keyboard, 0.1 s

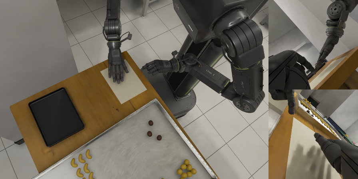R 13 845 473, 4 96 -27, 13 -27 -95, 23, tips 47 87 63, 22 118 84, 4 127 89, -15 122 82, -34 103 72. L 146 813 464, -73 67 -16, 65 74 14, 32, tips 13 -9 105, 13 -70 105, 6 -37 62, -8 -34 55, -18 -33 50. Base. Camera 1610, 10 91 41, 99 -11 0

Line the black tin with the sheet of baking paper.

L> z4
